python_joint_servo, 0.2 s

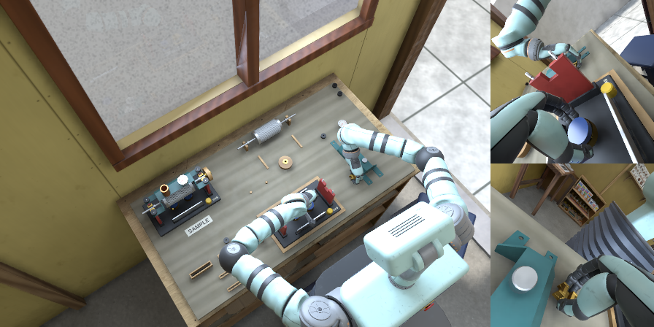R joints 50 49 -53 76 142 -131 -83, 414 -278 26, 0 0 -100, -96 29 0, 15, tips 13 26 104, 20 53 105, 6 53 105. L joints 74 34 -86 101 71 -44 35, 412 -50 60, -3 -2 -100, -36 93 0, 41, tips 13 -12 104, 21 -66 105, 5 -66 105. Torso joints 277. Base. Camera 45 435 1609, 37 -22 -90, -55 -83 -3
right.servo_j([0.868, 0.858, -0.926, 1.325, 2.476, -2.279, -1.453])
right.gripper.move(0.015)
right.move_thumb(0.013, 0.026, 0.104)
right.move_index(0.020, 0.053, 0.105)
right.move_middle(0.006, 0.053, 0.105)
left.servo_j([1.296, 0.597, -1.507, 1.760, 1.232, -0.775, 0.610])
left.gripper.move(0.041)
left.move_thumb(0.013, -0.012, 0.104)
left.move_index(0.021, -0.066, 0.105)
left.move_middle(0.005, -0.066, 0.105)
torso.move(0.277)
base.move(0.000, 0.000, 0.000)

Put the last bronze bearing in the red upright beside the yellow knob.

right.servo_j([0.867, 0.857, -0.926, 1.325, 2.475, -2.279, -1.454])
right.gripper.move(0.000)
right.move_thumb(0.014, 0.038, 0.101)
right.move_index(0.019, 0.049, 0.103)
right.move_middle(0.006, 0.049, 0.103)
left.gripper.move(0.043)
left.move_thumb(0.013, -0.011, 0.104)
left.move_index(0.020, -0.067, 0.105)
left.move_middle(0.005, -0.067, 0.105)
